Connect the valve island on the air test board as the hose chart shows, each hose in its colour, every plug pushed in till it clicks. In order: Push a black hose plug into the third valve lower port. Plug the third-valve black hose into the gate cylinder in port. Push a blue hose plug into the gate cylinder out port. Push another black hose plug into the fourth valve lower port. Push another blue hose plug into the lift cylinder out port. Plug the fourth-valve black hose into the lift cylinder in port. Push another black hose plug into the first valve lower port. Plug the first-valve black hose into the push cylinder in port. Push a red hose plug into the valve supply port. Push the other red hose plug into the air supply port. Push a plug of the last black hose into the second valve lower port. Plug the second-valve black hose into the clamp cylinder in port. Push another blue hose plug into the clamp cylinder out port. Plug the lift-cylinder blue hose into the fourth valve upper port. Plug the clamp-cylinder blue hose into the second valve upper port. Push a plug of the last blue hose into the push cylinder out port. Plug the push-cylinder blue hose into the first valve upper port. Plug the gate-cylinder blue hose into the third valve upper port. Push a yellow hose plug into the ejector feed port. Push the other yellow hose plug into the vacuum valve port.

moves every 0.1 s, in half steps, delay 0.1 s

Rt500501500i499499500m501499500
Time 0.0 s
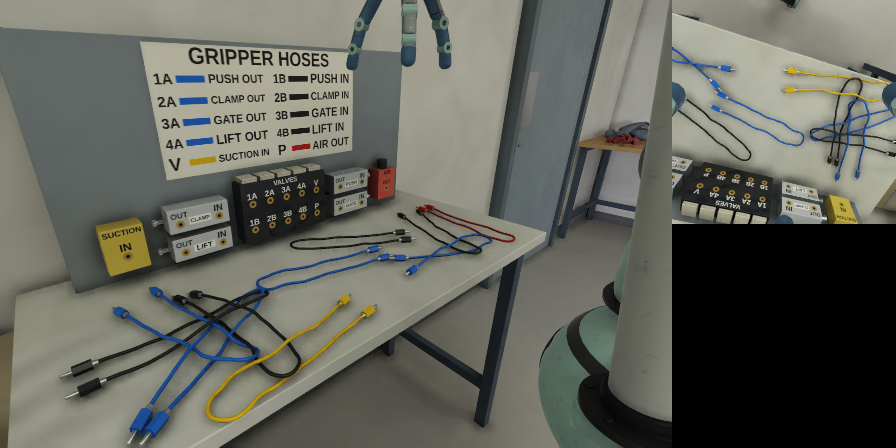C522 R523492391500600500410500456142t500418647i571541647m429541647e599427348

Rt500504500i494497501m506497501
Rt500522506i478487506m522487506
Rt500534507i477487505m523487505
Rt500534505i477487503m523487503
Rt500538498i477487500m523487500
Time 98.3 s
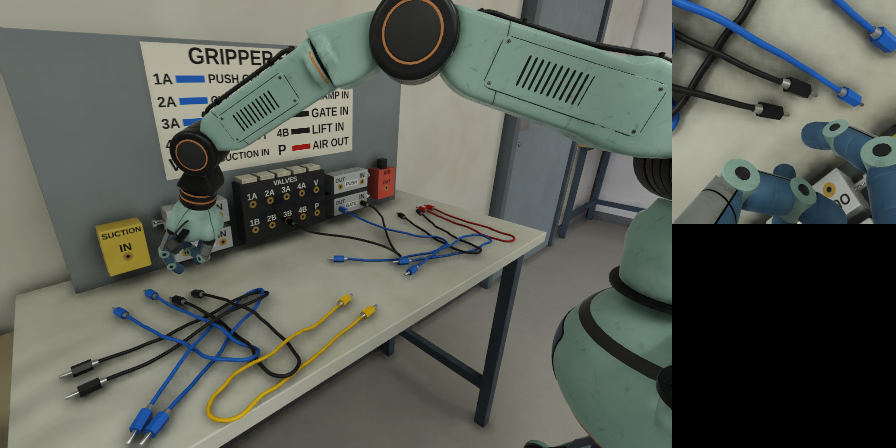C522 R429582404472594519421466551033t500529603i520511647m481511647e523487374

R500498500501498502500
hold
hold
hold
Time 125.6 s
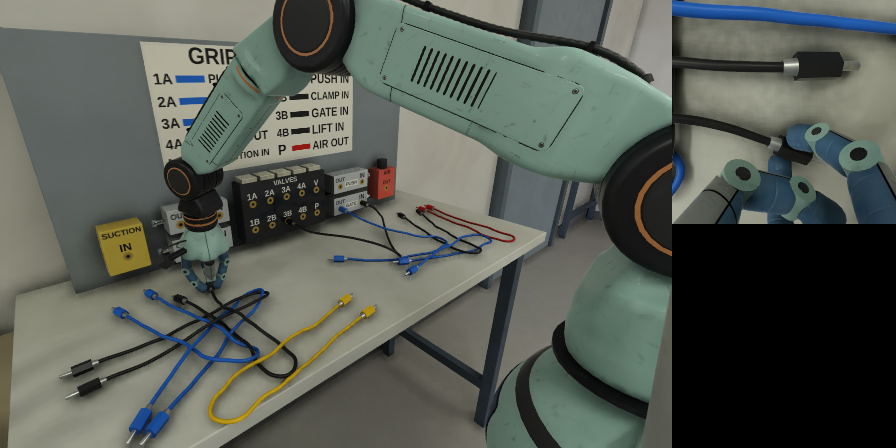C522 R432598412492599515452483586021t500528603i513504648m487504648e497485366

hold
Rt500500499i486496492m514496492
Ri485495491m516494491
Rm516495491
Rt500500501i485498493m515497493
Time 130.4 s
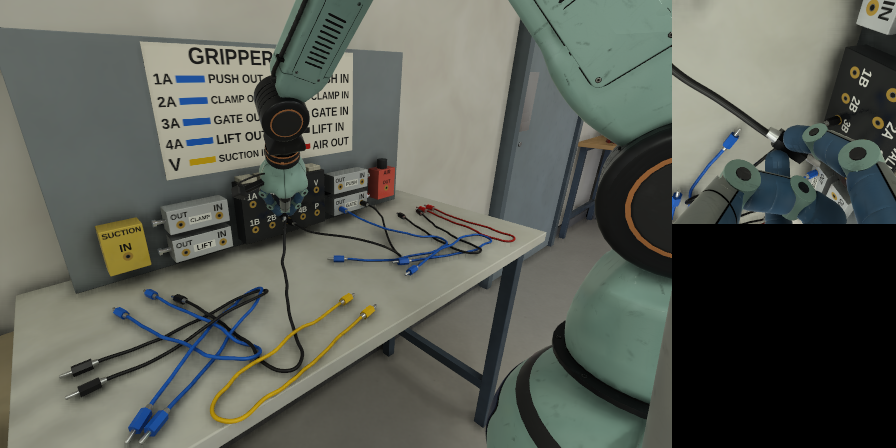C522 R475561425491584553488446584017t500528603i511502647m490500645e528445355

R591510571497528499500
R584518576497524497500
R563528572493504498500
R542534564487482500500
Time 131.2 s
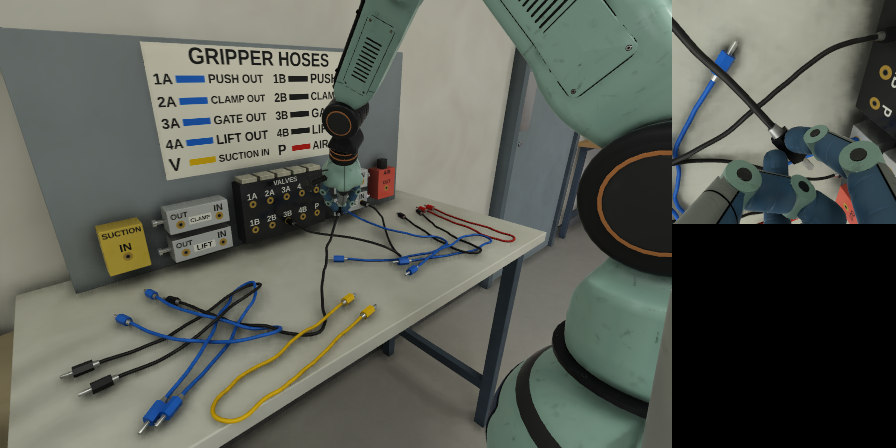C522 R502570452495590543490457589017t500528603i511504647m490498645e535451372

R478528543493468498500
R464532545491464499500
R447536549493456498500
R434542549495450497500
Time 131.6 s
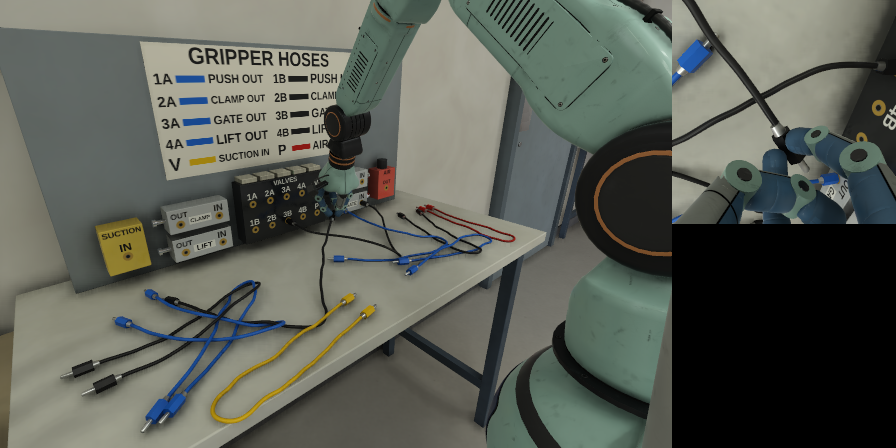C522 R497577462487593535468462587017t500528603i510504647m491498644e534460382

R442548536497456499500
R456550525501466502500
R463536523
R466520524503494501500
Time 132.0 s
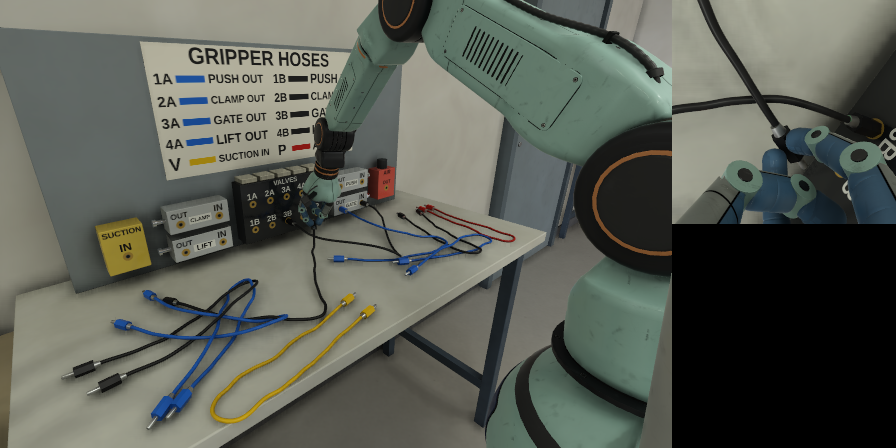C522 R485587470479594527442465574017t500528603i510505647m491497644e529475391

R478508516
hold
R500500500
hold
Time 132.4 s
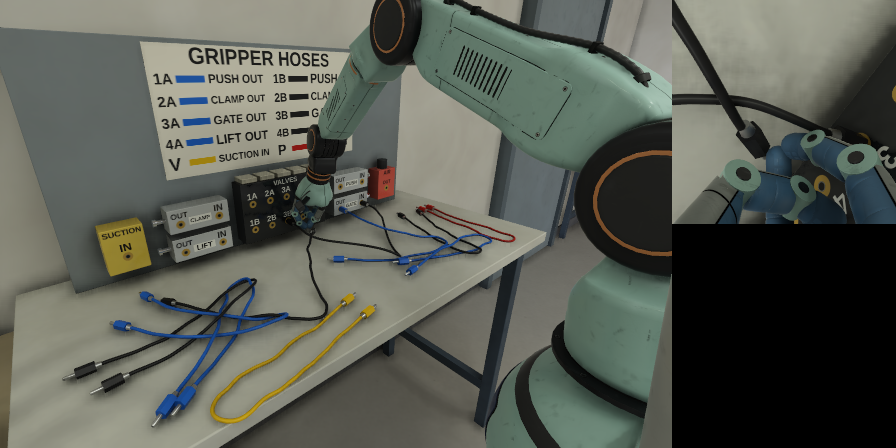C522 R480590474478593528440464572011t500528603i506503645m496498642e527481393

hold
Rt500500499
Rt500500498
hold
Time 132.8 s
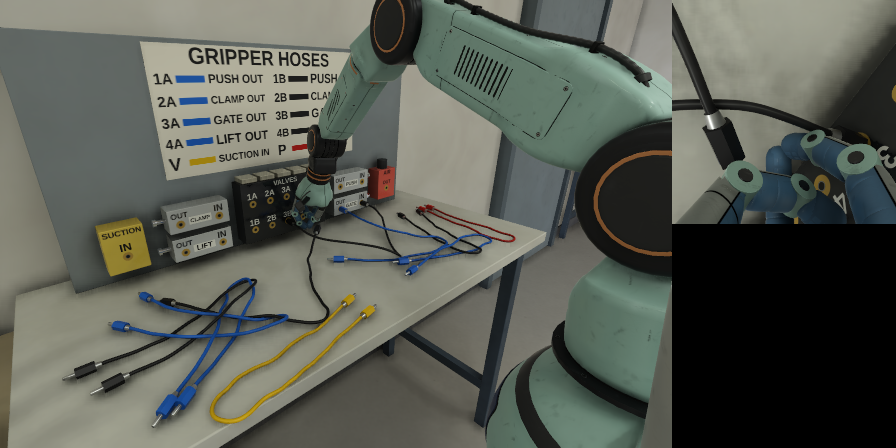C522 R480590473477593528440464572011t500528602i506503645m496498642e527481393

hold
Rt500500501
Ri511507501m488511504
Rm489511503
Ri512507502m488510504
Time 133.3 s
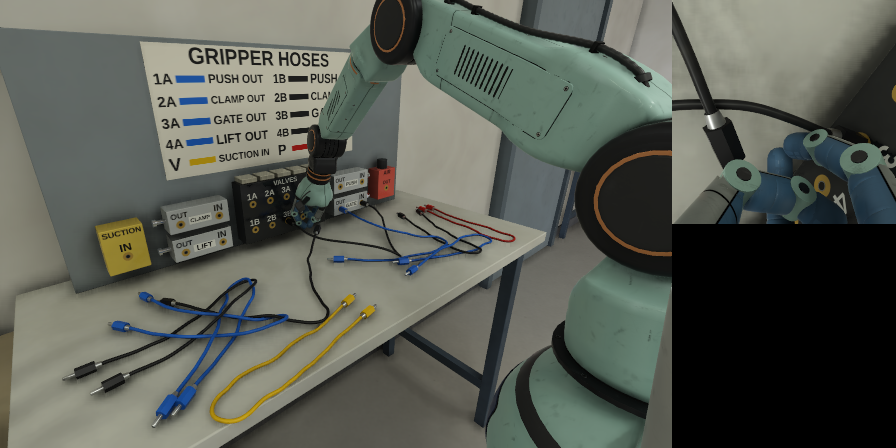C522 R480590473477593528440464572016t500528602i509506645m492503644e527481393

Rm491506502
hold
Rt500500499i505503501
hold
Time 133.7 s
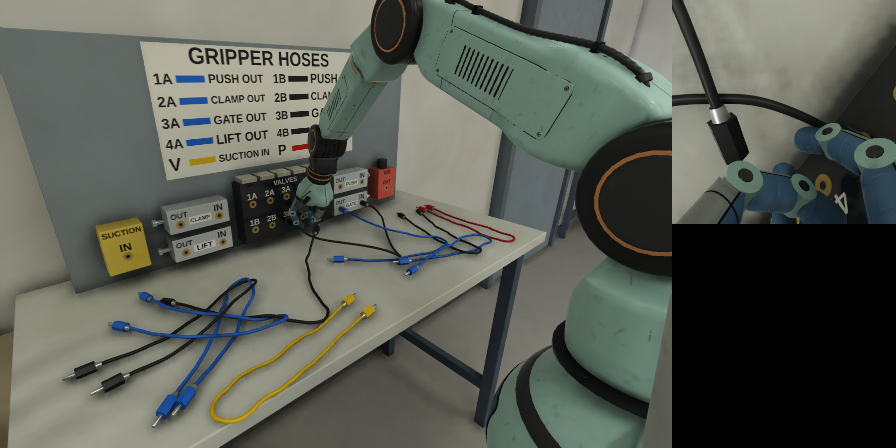C522 R481590473477593528440464572029t500528602i515509645m481511647e527481393

hold
hold
Rt500500501
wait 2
R501480497
R506462494500504500500
R509462489496520499500
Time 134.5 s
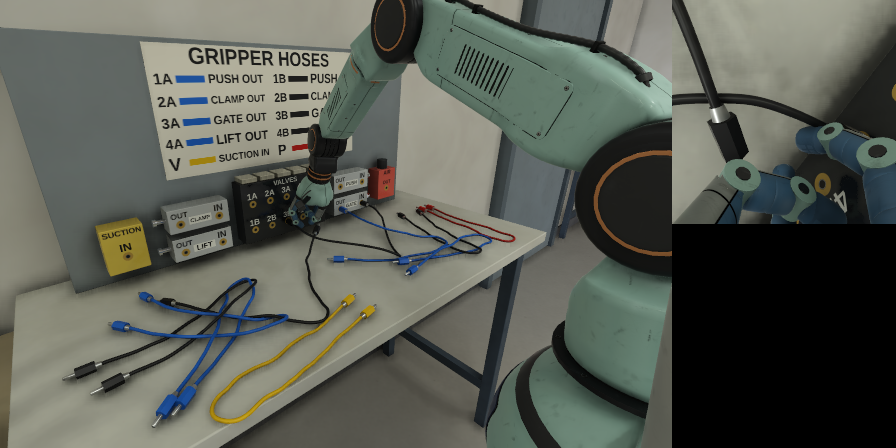C522 R481588473477593528440464572031t500528602i517510645m480511647e528480392

R508472487491538499500
R506482487493548498500
R504488488495554497500
R503492491497558497500
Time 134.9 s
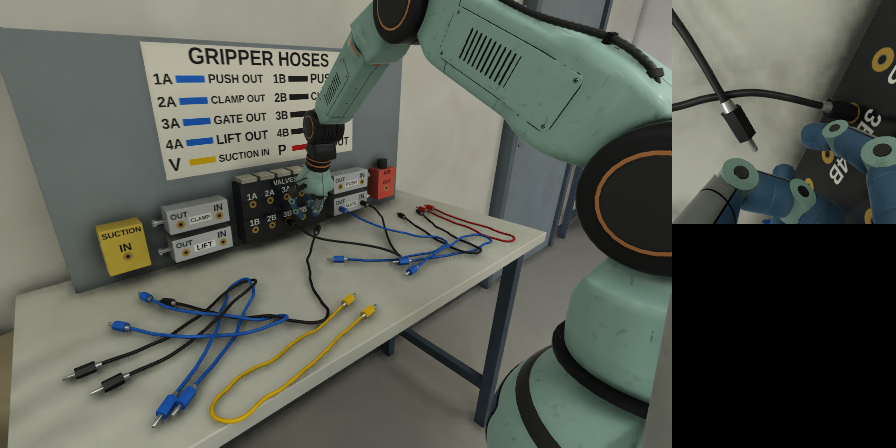C522 R483581471484595529460467586033t500528602i519511646m480511647e527474389

R503492491499560496500
R504494486503558497500
R505492484508556498500
R508488474506540498500
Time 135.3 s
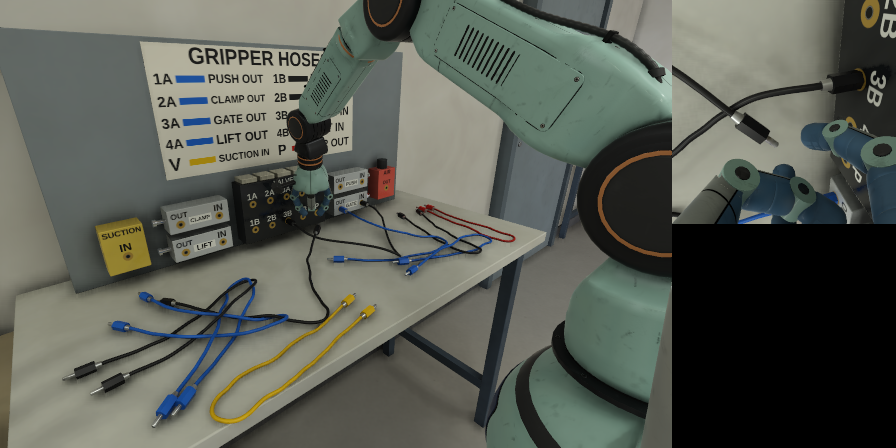C522 R484580468499595531500469595033t500528602i519511646m480511647e524474386

R512488467504520499500
R509494476502508499500
R504498492
hold
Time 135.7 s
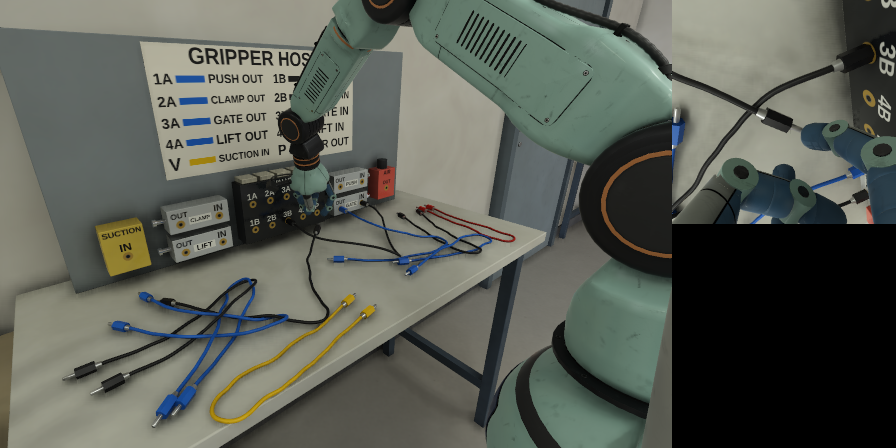C522 R486578462506594534518465592033t500528602i519511646m480511647e523469383

hold
R504524499514498498500
R508546498528496495500
R503552495528494495500
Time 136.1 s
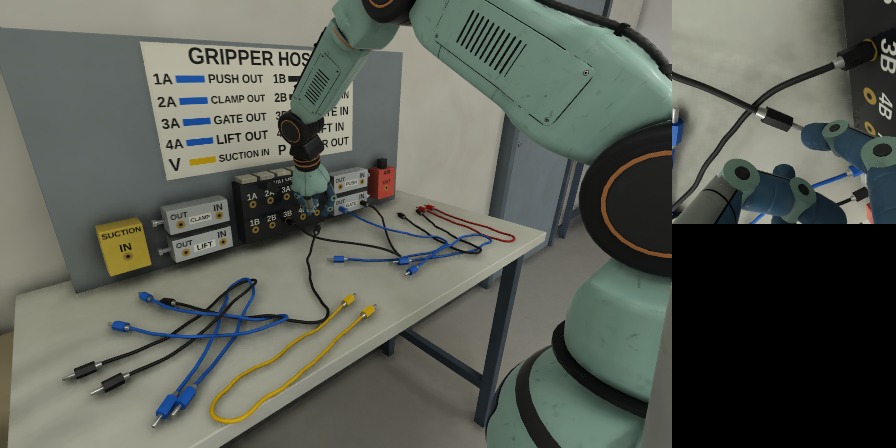C522 R487579463507592538517462591033t500528602i519511646m480511647e522470382

R498548494522494497500
R499538496
R499528498504500501500
R500514500
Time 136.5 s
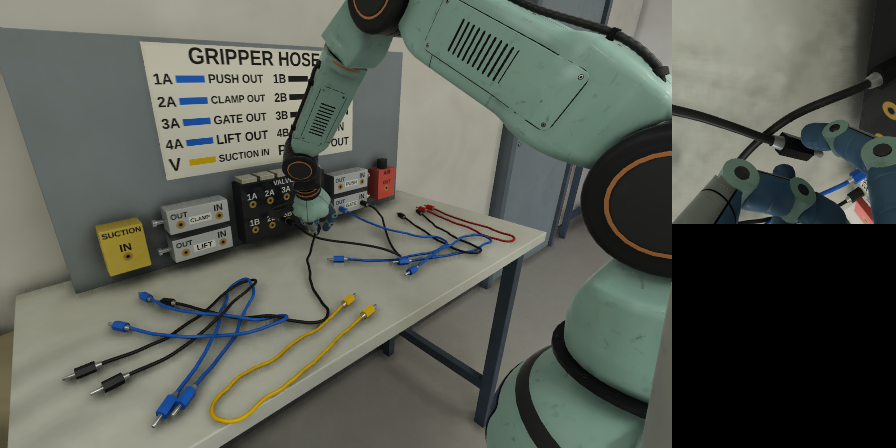C522 R487590462508585551513448584033t500528602i519511646m480511647e519473382

hold
hold
R499498498
R497496499
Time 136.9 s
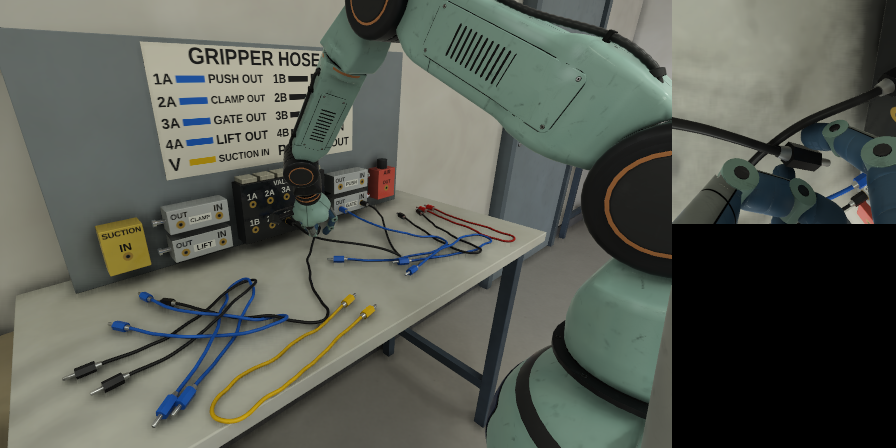C522 R487591462508585552514447584033t500528602i519511646m480511647e518474383

hold
R500498500
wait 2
Ri494496501m507496500
Ri487492493m513492493
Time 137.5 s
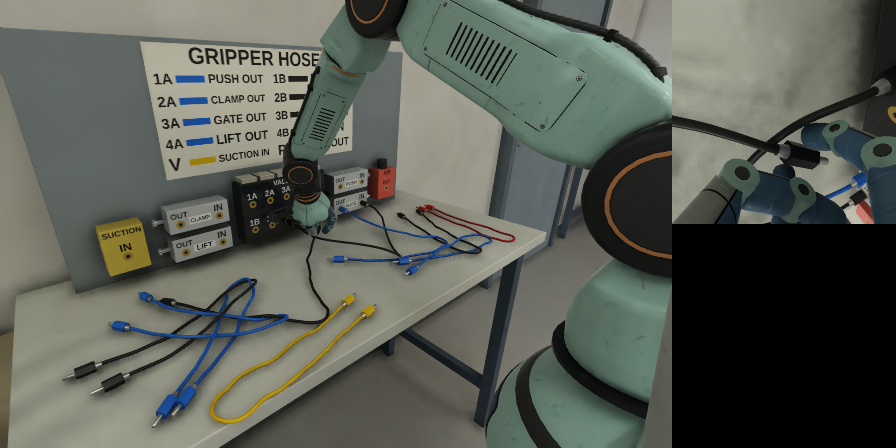C522 R487591462508585552514447584033t500528602i519511646m480511647e518474382

Ri487492493m513492493
Ri487493493m513493493
Ri486496492m515496492
Ri485498492m515498492
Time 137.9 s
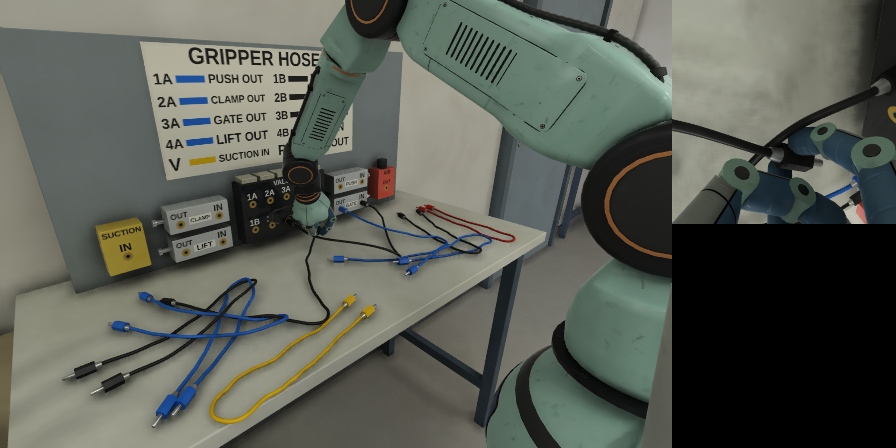C522 R487591462508585552514447584021t500528602i513504643m486504644e518474382

Rm515499492
hold
Rt500500497
Rt500499497
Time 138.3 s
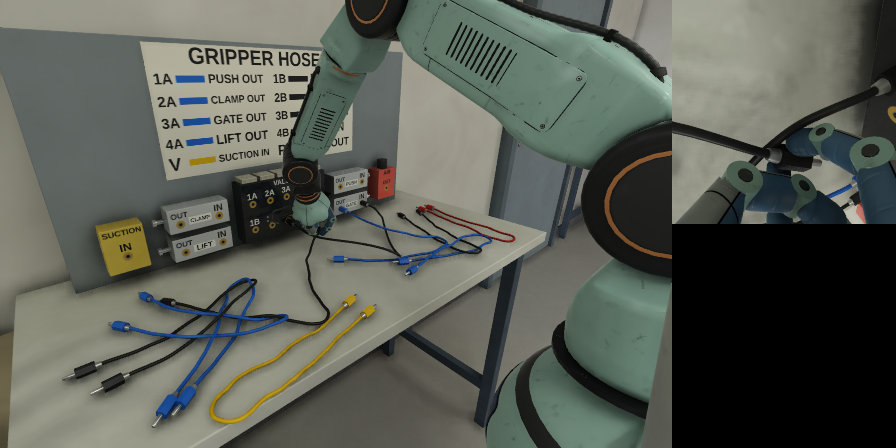C522 R487591462508585552514447584020t500528601i512504642m486503643e518474382

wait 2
R513490506492498501500
R525480511482498502500
R533474517476498504500
R536474520476496504500
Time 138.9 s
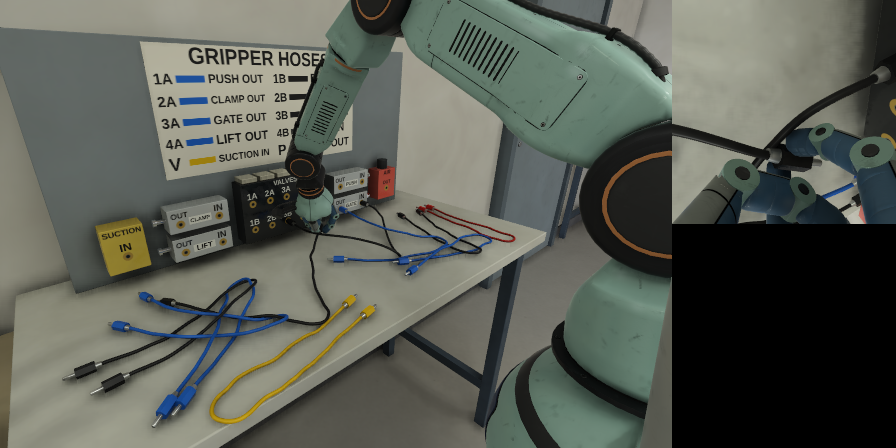C522 R489589463507588547513453587020t500527599i512504642m486503643e521472383

R538476527478496503500
R545478534480498502500
R550482538
R552484542
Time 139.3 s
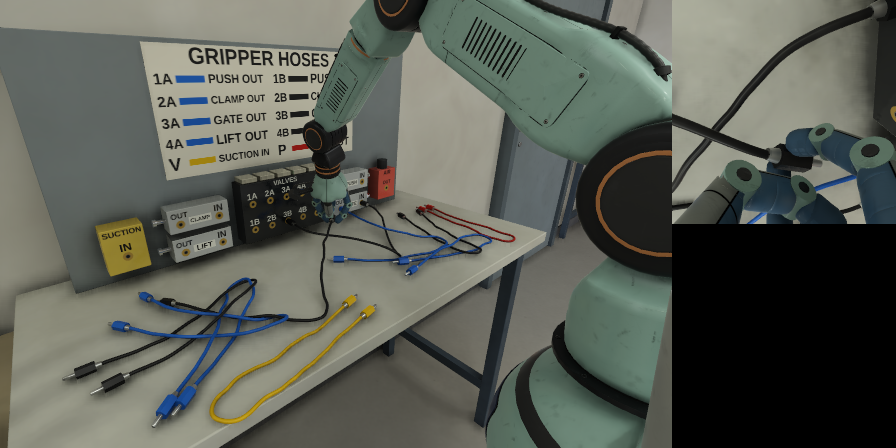C522 R498583468504595532512468594020t500527599i512504642m486503643e529471388

R550488545499502498500
R548494543499504498500
R542498539500504500500
R533498531
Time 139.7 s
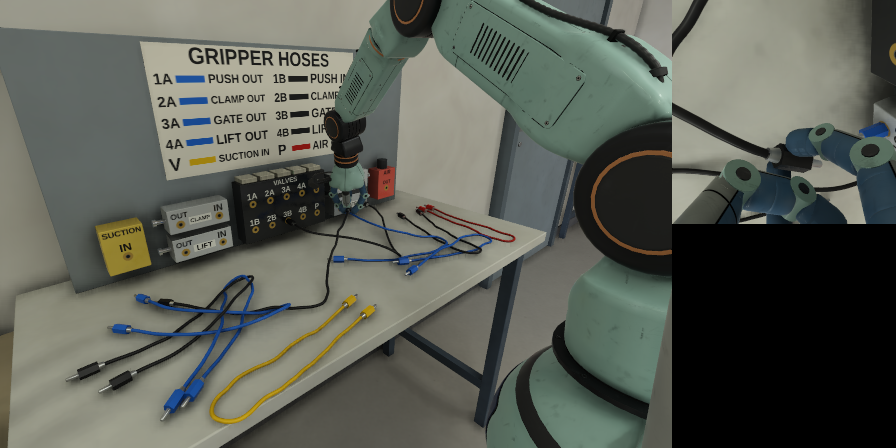C522 R509581477505595530514470594020t500527599i512504642m486503643e534473392

R518498517
hold
hold
hold
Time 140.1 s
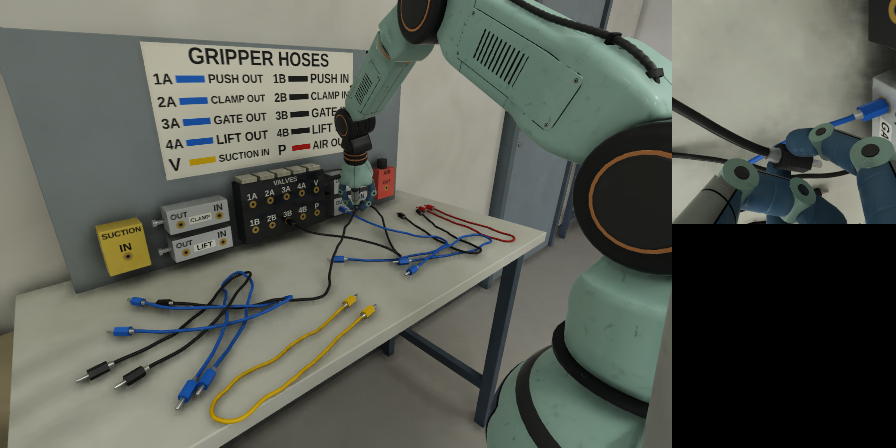C522 R514580481505595530515469594020t500527599i512504642m486503643e537474394

hold
hold
hold
hold
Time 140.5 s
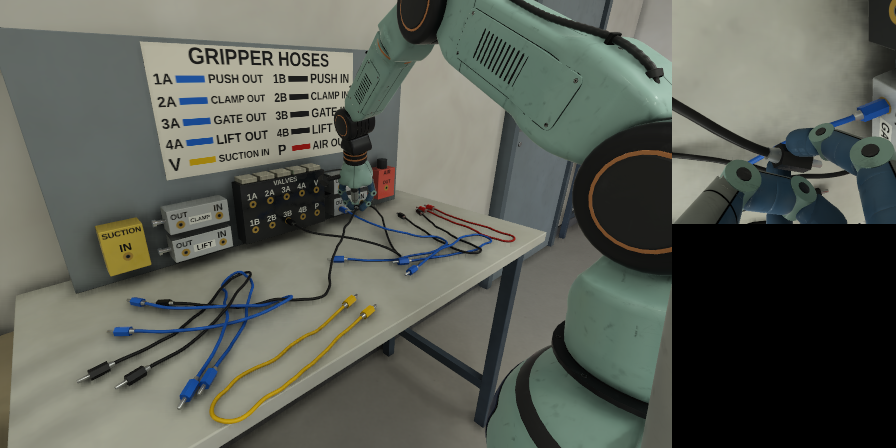C522 R514580481505595530514469594020t500527599i512504642m486503643e537474394

hold
hold
hold
hold
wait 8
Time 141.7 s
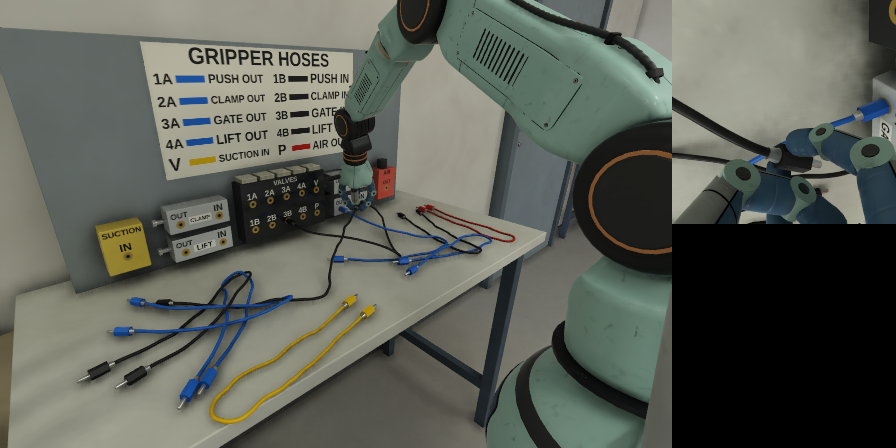C522 R514580481505595530514469594020t500527599i512504642m486503643e537474394

hold
hold
hold
hold
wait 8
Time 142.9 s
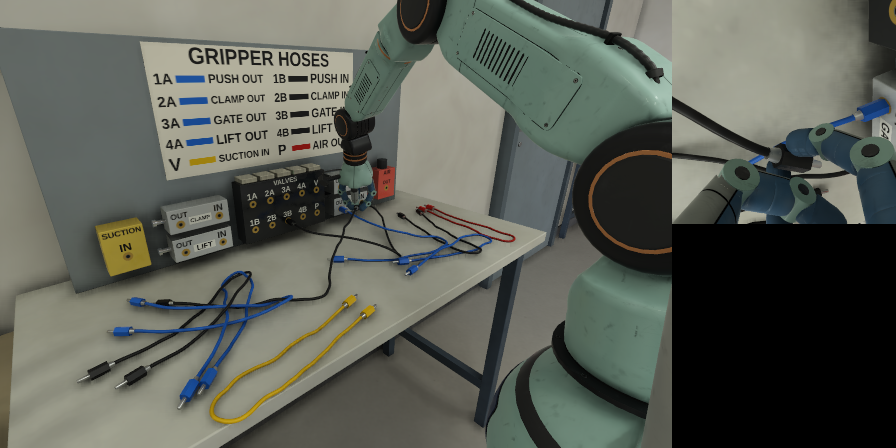C522 R514580481505595530514469594020t500527599i512504642m486503643e537474394

hold
hold
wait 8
R496482495
R493468484500492500500
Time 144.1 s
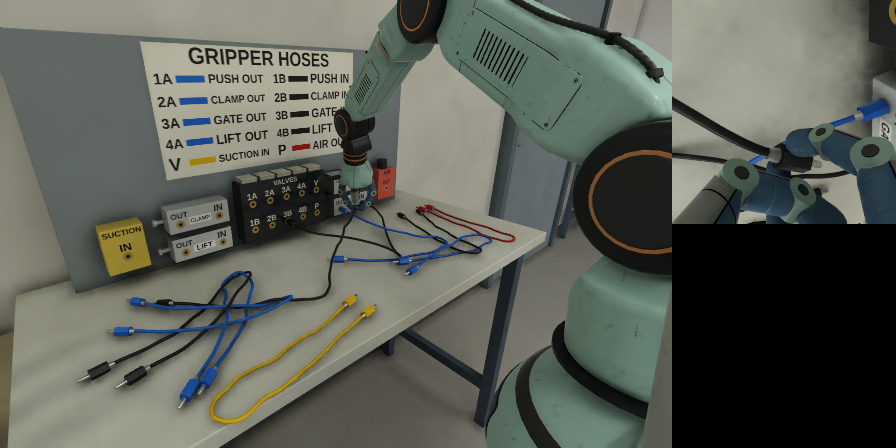C522 R514580481505595530514469594020t500527599i512504642m486503643e537474394

R482480458500468500500
R468504435500442500500
R449518435500430500500
R433524450501430502500
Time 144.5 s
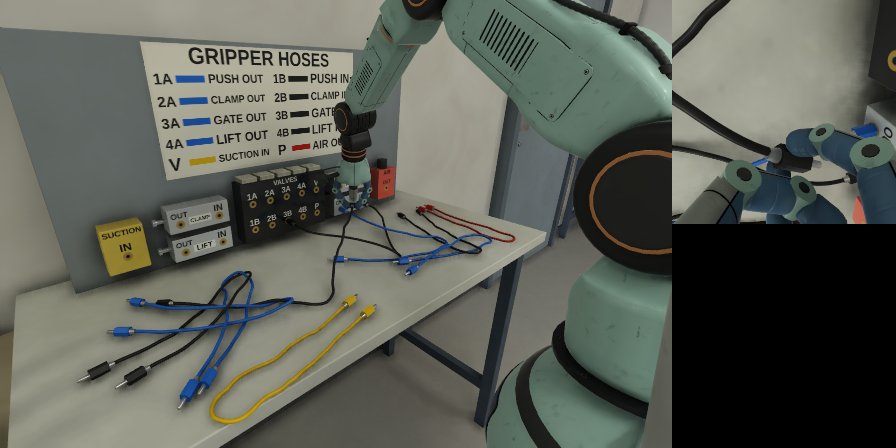C522 R509577473498595531492469595020t500527599i512504642m486503643e537466388

R417526483503436503500
R411526510504442505500
R427534520504458505500
R449542517503476503500
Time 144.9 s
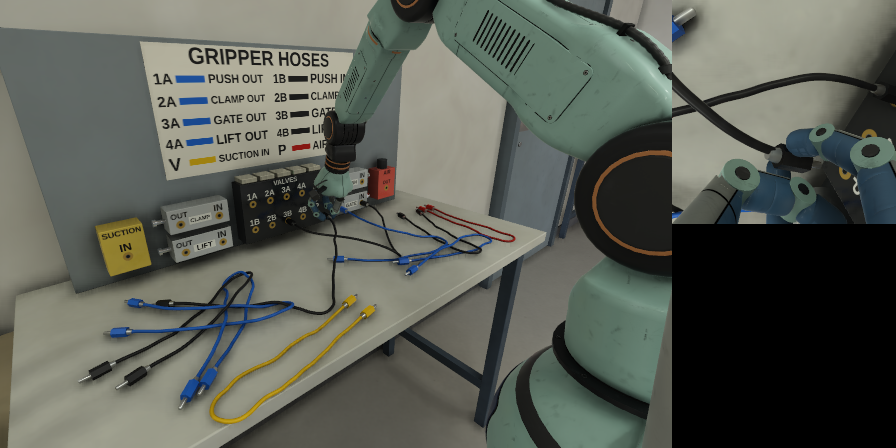C522 R492582468482594528449466579020t500527599i512504642m486503643e532470389

R461534515
R464520518501498502500
R477508514
R493502504
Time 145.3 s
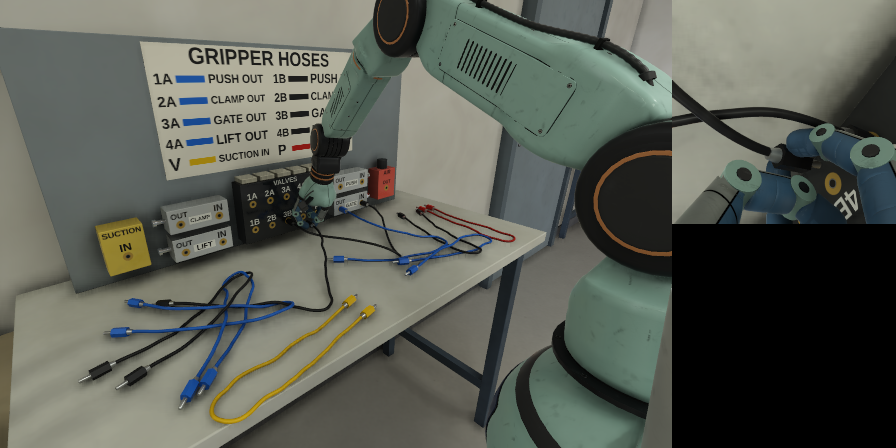C522 R482589472478594527441465573020t500527599i512504642m486503643e528480392

hold
hold
hold
hold
